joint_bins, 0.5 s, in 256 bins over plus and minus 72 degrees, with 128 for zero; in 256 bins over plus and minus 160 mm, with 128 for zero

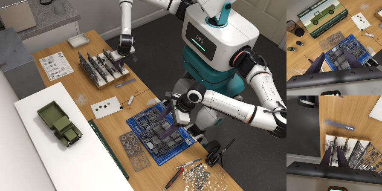R joints 109 47 -123 113 -96 84 -31, 426 -307 72, 3 -33 -94, 100 8 0, 24. L joints 107 62 -100 121 -94 70 35, 480 214 179, 38 -19 -91, -43 -90 1, 82. Torso joints 289. Base. Camera 856 643 1127, -33 -52 -79, -86 51 2

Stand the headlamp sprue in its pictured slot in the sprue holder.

145 136 134 143 141 142 130 48 128 128 128 128 128 128 128 163 129 128 128 128
